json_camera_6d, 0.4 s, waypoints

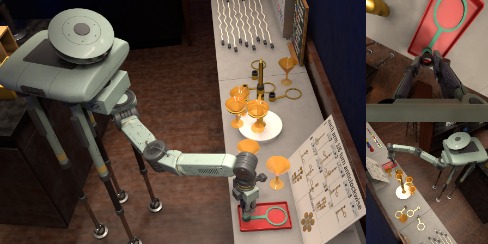R 231 313 1457, 12 70 70, 50 57 -65, 28. Base. Camera 2209, -12 -70 -70
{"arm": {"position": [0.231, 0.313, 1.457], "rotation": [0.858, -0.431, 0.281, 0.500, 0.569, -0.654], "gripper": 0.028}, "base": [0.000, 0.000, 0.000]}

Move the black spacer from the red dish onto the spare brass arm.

{"arm": {"position": [0.159, 0.215, 1.500], "rotation": [0.813, -0.550, 0.191, 0.375, 0.244, -0.895], "gripper": 0.000}, "base": [0.000, 0.000, 0.000]}
